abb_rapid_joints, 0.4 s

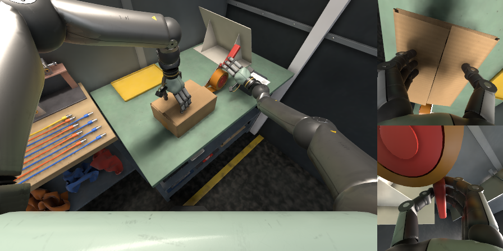R joints 59 26 -88 34 35 32 45, 859 -212 150, 80 59 13, -48 49 73, 16, tips 0 -17 144, 23 16 146, 0 16 146, -23 16 147. L joints 110 9 -123 77 -64 26 33, 602 61 124, -1 -2 -100, 58 81 -3, 92, tips 0 55 145, 23 -54 146, 0 -54 146, -23 -54 146. Torso joints 708. Base. Head 0 55. Camera 126 -1 623, 57 0 -82, 0 -100 0
T_ROB_R: MoveAbsJ [58.8,26.3,-87.7,33.8,35.3,31.5,45.1], vmax, fine, tool0;
T_ROB_R: g_MoveTo 15.6;
T_ROB_R: Set_thumb [0.0,-17.3,144.3];
T_ROB_R: Set_index [23.0,15.7,145.9];
T_ROB_R: Set_middle [0.0,16.0,146.0];
T_ROB_R: Set_ring [-23.0,16.1,146.7];
T_ROB_L: MoveAbsJ [109.6,8.9,-123.0,77.3,-63.7,26.3,33.4], vmax, fine, tool0;
T_ROB_L: g_MoveTo 91.6;
T_ROB_L: Set_thumb [0.0,54.9,144.7];
T_ROB_L: Set_index [23.0,-54.3,146.3];
T_ROB_L: Set_middle [0.0,-54.3,146.3];
T_ROB_L: Set_ring [-23.0,-54.5,146.1];
Set_torso [707.6];
Set_base [0.0,0.0,0.0];
Set_head [0.0,55.1];

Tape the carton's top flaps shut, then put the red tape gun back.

T_ROB_R: MoveAbsJ [58.9,25.8,-87.3,32.7,34.9,32.2,45.5], vmax, fine, tool0;
T_ROB_R: g_MoveTo 0.7;
T_ROB_R: Set_thumb [0.0,13.8,126.3];
T_ROB_R: Set_index [23.0,-2.5,138.2];
T_ROB_R: Set_middle [0.0,-1.8,138.6];
T_ROB_R: Set_ring [-23.0,-3.2,138.8];
T_ROB_L: MoveAbsJ [108.9,8.8,-123.4,76.7,-63.4,26.6,32.8], vmax, fine, tool0;
T_ROB_L: g_MoveTo 92.5;
T_ROB_L: Set_thumb [0.0,55.7,145.2];
T_ROB_L: Set_index [23.0,-54.7,147.1];
T_ROB_L: Set_middle [0.0,-54.2,146.3];
T_ROB_L: Set_ring [-23.0,-53.5,146.6];
Set_base [0.2,-0.1,0.0];
